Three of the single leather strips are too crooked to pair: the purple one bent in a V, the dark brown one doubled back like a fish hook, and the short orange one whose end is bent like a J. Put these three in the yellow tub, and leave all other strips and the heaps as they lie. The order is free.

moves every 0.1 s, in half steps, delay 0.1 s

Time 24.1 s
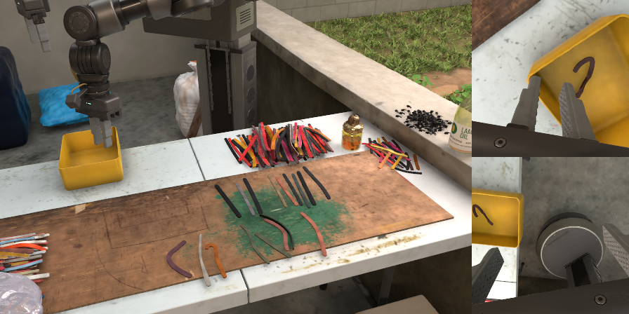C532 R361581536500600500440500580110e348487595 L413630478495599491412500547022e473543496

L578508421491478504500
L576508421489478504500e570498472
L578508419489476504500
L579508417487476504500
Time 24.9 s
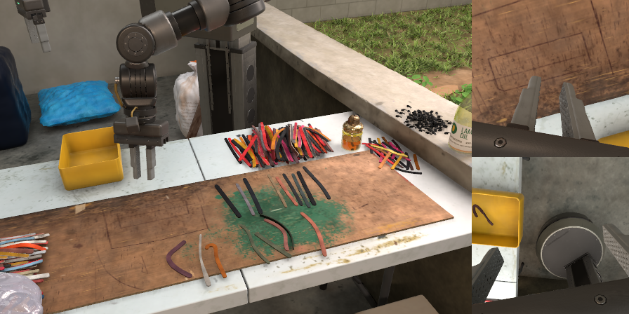C532 R361581536500600500440500580110e348487595 L445634445496597475401500515022e500546487

L578508419487476502500e540510493
L576508419487478502500e538520495
L578512421490480500500e529526495
L578516419490480500500
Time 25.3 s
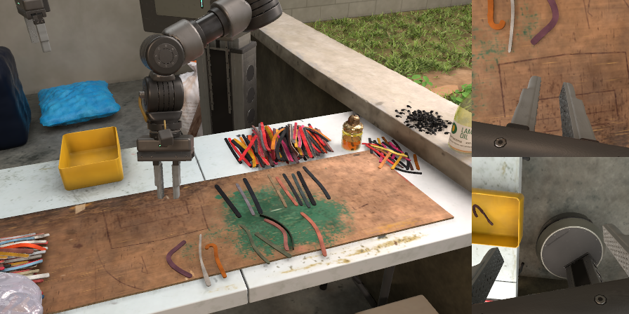C532 R361581536500600500440500580110e348487595 L462636428500594467400500499022e507549486

L576522421490480500500
L572536428490482498500
L563546434492486499500
L551550446494490499500
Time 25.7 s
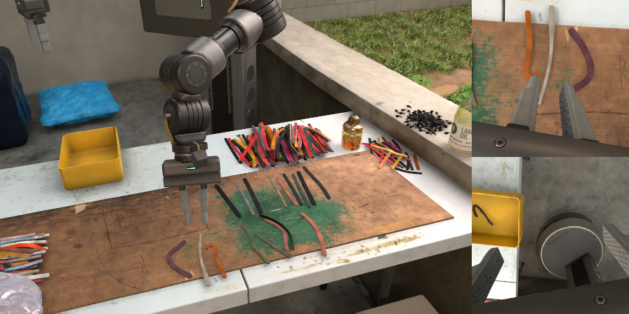C532 R361581536500600500440500580110e348487595 L477643413505592462401500487022e507557486

L538546458494492499500
L524536472
L513524484
L505510493
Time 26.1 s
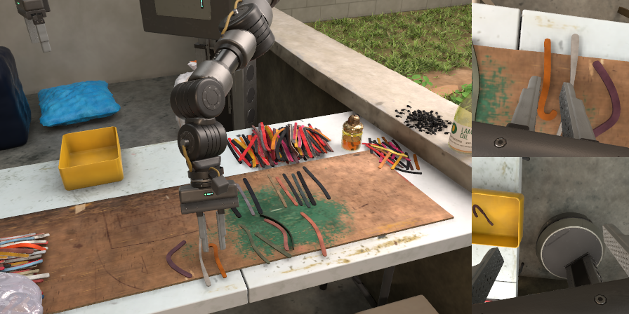C532 R361581536500600500440500580110e348487595 L483651407507591460401500483022e500565488

L502504498
hold
hold
hold
L500508500
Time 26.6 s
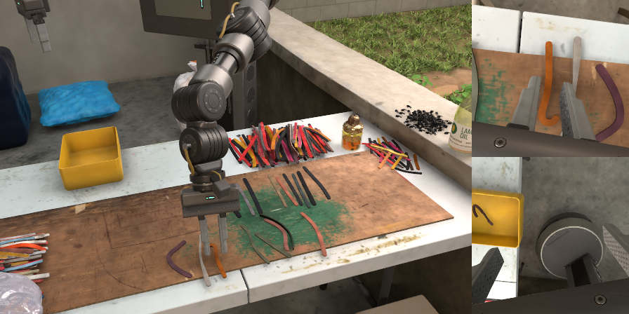C532 R361581536500600500440500580110e348487595 L483651407507591460401500483022e500566488

L500518500
L500520500
L498514500
L500506500
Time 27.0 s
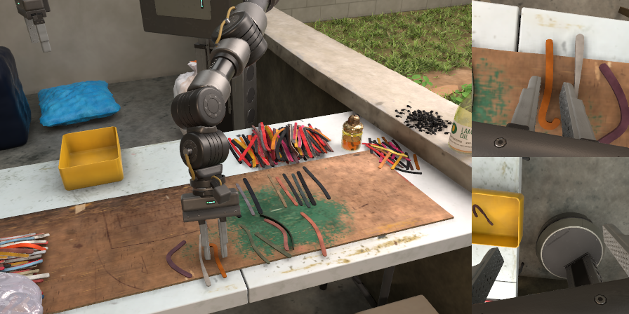C532 R361581536500600500440500580110e348487595 L483654406507591460401500483022e496570490

L500502500
L500502500500500500478
hold
hold
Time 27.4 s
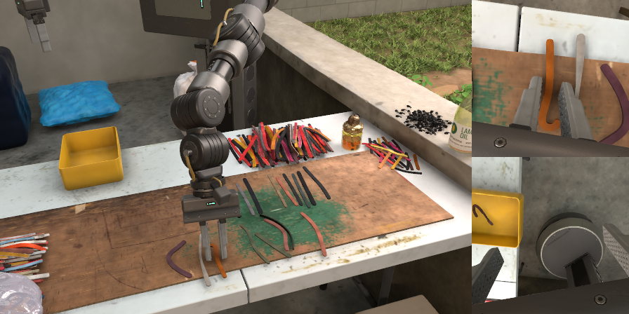C532 R361581536500600500440500580110e348487595 L483655406507591460401500483008e496570490

hold
L500500500
L502490500
L500478500
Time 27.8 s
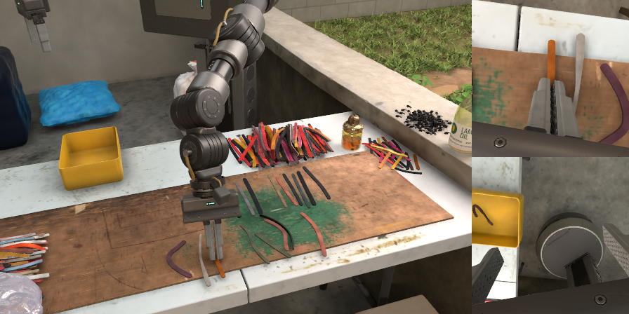C532 R361581536500600500440500580110e348487595 L483654407507591460401500483003e497569490

L498460502
L495452507
L492454509
L492466511
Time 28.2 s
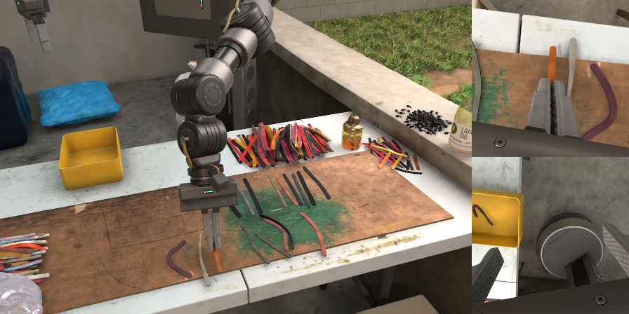C532 R361581536500600500440500580110e348487595 L482646407507591459401500483003e503562487

L495482507
hold
hold
hold
L492494509
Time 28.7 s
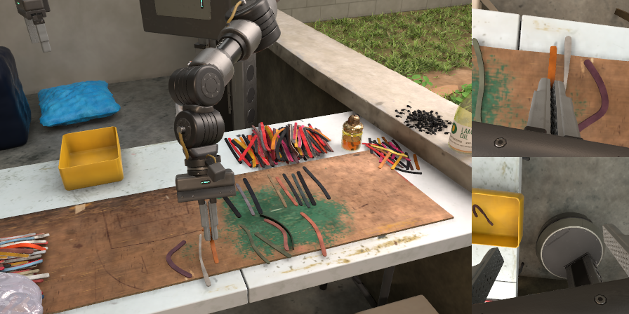C532 R361581536500600500440500580110e348487595 L481643408507591460401500483003e505560487

L482488519500502498500e507478497
L467478535500506498500
L454470548502508500500
L440462562502510500500
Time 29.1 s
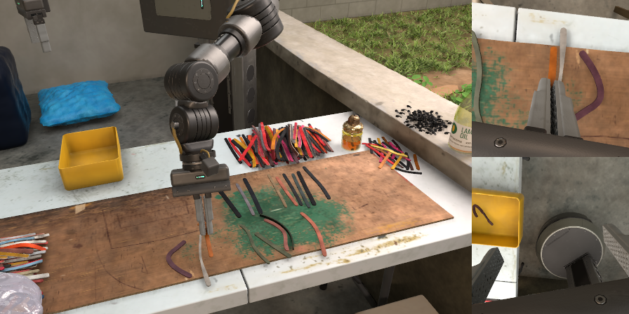C532 R361581536500600500440500580110e348487595 L476640413506591460401501486003e508554486

L432460571504514501500
L427462576504516501500
L424468577504516501500e487472502
L422478579504518501500e477476502
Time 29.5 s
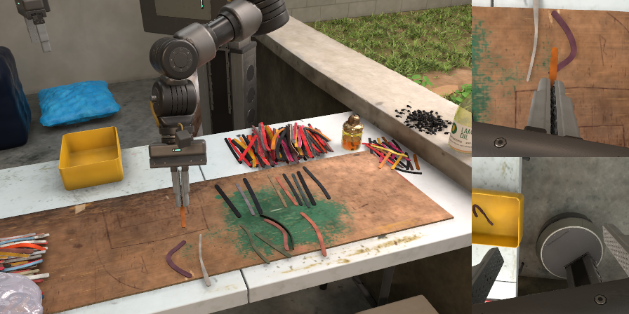C532 R361581536500600500440500580110e348487595 L463632427502592461400500495003e509548486

L420486581504518499500e467486504
L422494581504518499500e460494505
L420496581504520501500e456492506
L422500581504520501500
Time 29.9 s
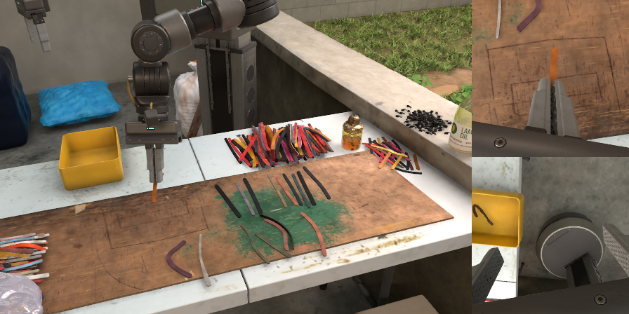C532 R361581536500600500440500580110e348487595 L446630444497593463400501508003e501546486

L422496581504520499500
L422498581504520499500
L421500583504522499500
L420500581502520500500
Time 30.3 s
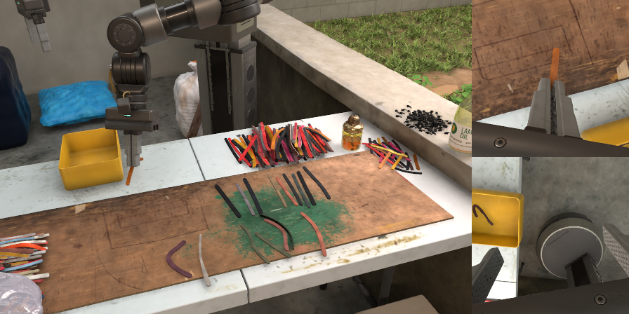C532 R361581536500600500440500580110e348487595 L430629460493594466403500522003e491546489

L422498581502520500500e435496520
L422498581504520499500e430494526
L422498579504520499500e427498529
L422500581502518498500e431500534
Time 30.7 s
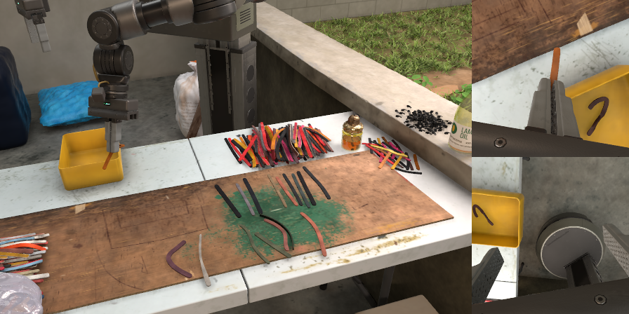C532 R361581536500600500440500580110e348487594 L414629477489594469407501536002e477545494

L422502579502516500500
L427520574502514500500
L435542567502514500500
L457566547502512500500
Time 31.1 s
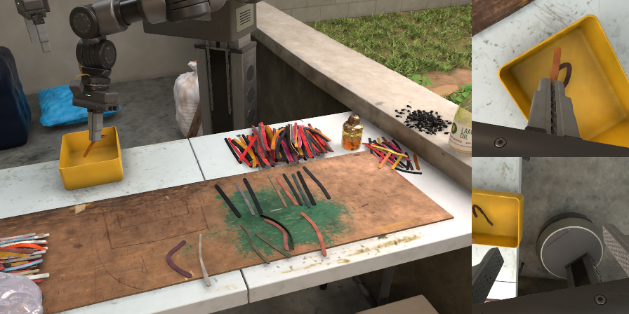C532 R361581536500600500440500580110e348487595 L398632492486595472411500546002e463549502

L477582526500508500500
L492578509500504500500e487550514
L497564504e492538511
L500544500e495524507
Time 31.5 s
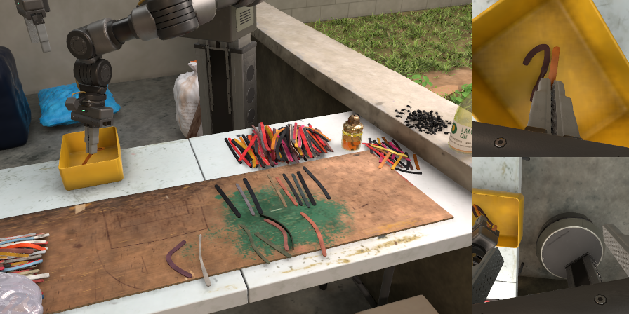C532 R361581536500600500440500580110e348487595 L393647497485595473413501550002e458559505

L502530500500500500520
L500514500
hold
hold
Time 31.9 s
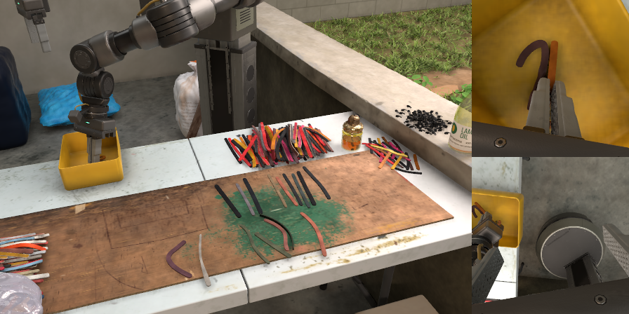C532 R361581536500600500440500580110e348487595 L393653497485595473413501550022e458561506

hold
hold
hold
L500486500
L500468500500500502500
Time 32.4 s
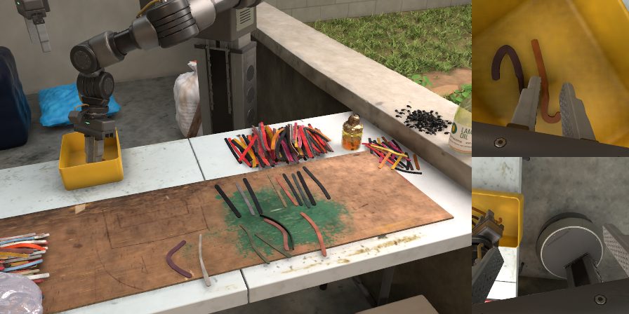C532 R361581536500600500440500580110e348487595 L393652497485595473414501550022e458561506

L502440498
L505422495
L519412475
L535420454498502500500
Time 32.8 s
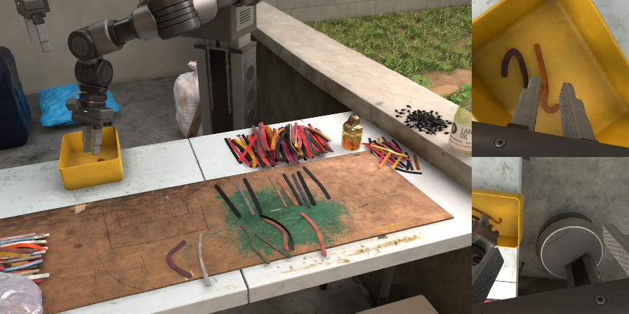C532 R361581536500600500440500580110e348487595 L394640497484595473414500550022e462552502

L552446428498502502500e560454460
L565478414
L570500407498500502500
L570508407498500502500
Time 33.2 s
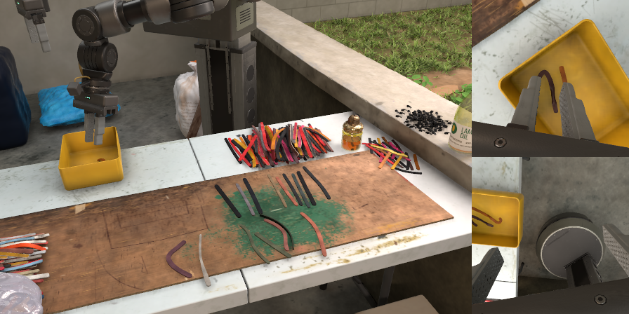C532 R361581536500600500440500580110e348487595 L405630482483594472414500551022e476546494

L568510409496500501500
L568510409e570502476
Re500500498 L570510407498502502500e569502478
L570508407497502504500e567504480
